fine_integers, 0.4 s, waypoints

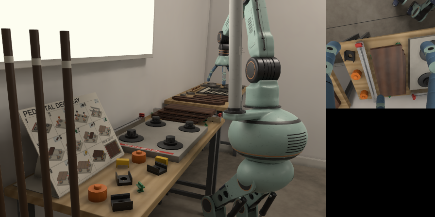R 391 -121 282, 0 0 -100, 0 100 0, 142, tips 0 -82 147, 71 41 147, -71 41 147. Base. Camera -996 1070 499, 85 -49 -22, -49 -87 5
39104,-12112,28243,-3,31415,-23,14210,0,-8182,14668,7072,4075,14675,-7071,4076,14674,0,0,0

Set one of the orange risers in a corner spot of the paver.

39145,-12118,28219,-1,31415,0,14210,0,-8180,14669,7071,4074,14675,-7070,4075,14675,3946,-5057,2472
